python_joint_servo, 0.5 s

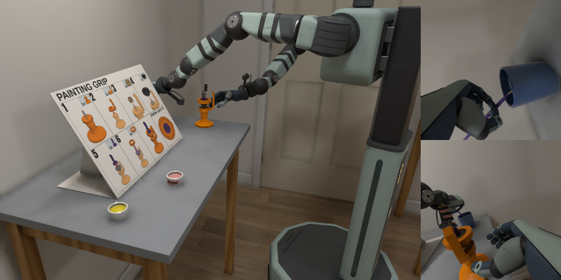R joints 77 8 58 90 -17 44 -13, 522 159 879, 18 88 -44, 98 -21 -2, 46, tips 13 10 105, 17 68 106, 3 68 105, -11 69 102. L joints 99 2 -21 58 -5 25 -35, 743 361 894, 49 58 -65, -84 51 -18, 0, tips 15 -32 91, 16 -44 91, 6 -38 53, -9 -36 47. Torso joints 744. Base. Camera -244 1151 1258, 57 -72 -40, -78 -62 0
right.servo_j([1.349, 0.148, 1.015, 1.568, -0.288, 0.773, -0.224])
right.gripper.move(0.046)
right.move_thumb(0.013, 0.010, 0.105)
right.move_index(0.017, 0.068, 0.106)
right.move_middle(0.003, 0.068, 0.105)
right.move_ring(-0.011, 0.069, 0.102)
left.servo_j([1.727, 0.032, -0.362, 1.018, -0.079, 0.428, -0.613])
left.gripper.move(0.000)
left.move_thumb(0.015, -0.032, 0.091)
left.move_index(0.016, -0.044, 0.091)
left.move_middle(0.006, -0.038, 0.053)
left.move_ring(-0.009, -0.036, 0.047)
torso.move(0.744)
base.move(0.000, 0.000, 0.000)

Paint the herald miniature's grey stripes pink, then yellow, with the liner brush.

right.move_thumb(0.014, 0.010, 0.105)
right.move_middle(0.004, 0.069, 0.105)
left.servo_j([1.720, 0.032, -0.360, 1.001, -0.075, 0.417, -0.611])
left.move_thumb(0.016, -0.041, 0.087)
left.move_index(0.019, -0.031, 0.080)
